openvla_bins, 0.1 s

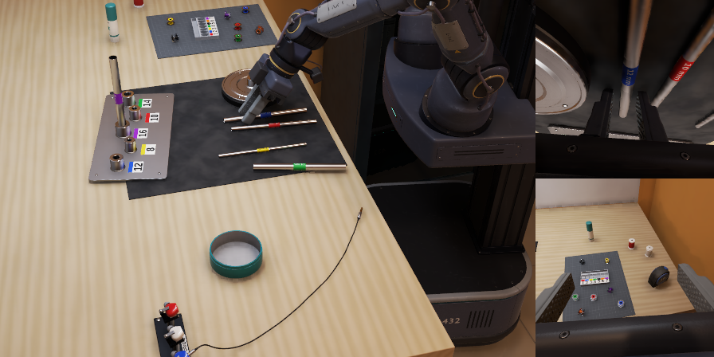R 95 -694 1827, -92 31 24, -6 -72 69, 110. L -44 -137 1639, -55 72 42, 23 62 -75, 24. Camera 945, 0 -78 -63

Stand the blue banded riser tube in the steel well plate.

128 128 128 128 128 128 255 128 128 128 128 128 128 0
